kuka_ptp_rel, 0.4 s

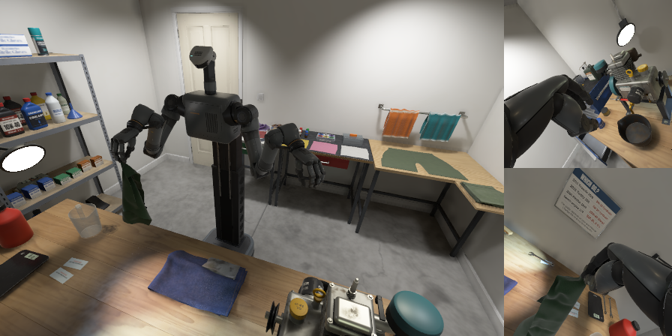R joints 25 21 -25 133 1 -97 36, 543 -117 483, 33 2 -94, 94 5 33, 0, tips 17 51 119, 24 56 124, 6 57 126, -13 50 121. L joints 5 16 45 132 -2 -87 14, 369 612 469, 27 29 -92, -53 -75 -39, 30, tips 17 -24 124, 26 -70 125, 6 -70 124, -15 -70 121. Torso joints 855. Base. Camera 1103 692 924, -80 -34 -49, -40 92 2

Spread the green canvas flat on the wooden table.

R: PTP_REL {A1 0.05, A2 -0.02, A3 -0.07, A4 0.23, A5 -0.08, A6 -0.24, A7 0.04}
L: PTP_REL {A1 -3.90, A2 -3.86, A3 -7.23, A4 5.58, A5 8.41, A6 0.70, A7 1.34}
